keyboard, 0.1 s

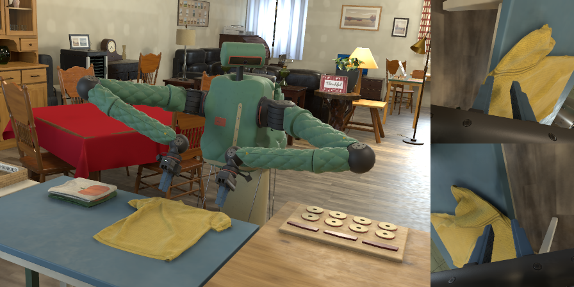R -182 698 1868, -25 83 -50, 37 56 74, 28. L 60 703 1746, -26 81 -53, -36 -59 -72, 28. Base. Camera 746, 2 25 97, 100 -6 0

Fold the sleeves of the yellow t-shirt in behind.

R> d1 r16 w1 i3 l2 z4 L> d1 r9 i3 l2 z3
